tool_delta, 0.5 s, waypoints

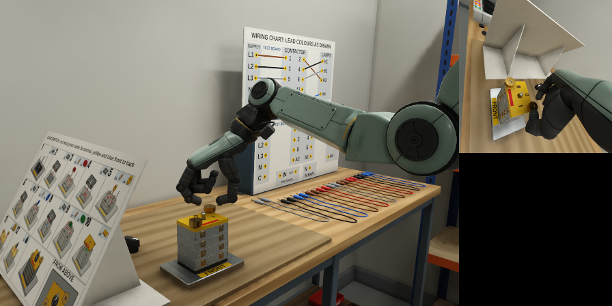R -39 263 770, 0 100 0, -100 0 0, 15, tips 22 32 129, 23 81 131, 8 53 90, -13 49 80. Base. Camera 399, 0 19 98, 100 -2 0

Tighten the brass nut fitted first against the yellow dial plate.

R500500512500500500501t500499500i500500500m500500500r500500500 B500500500
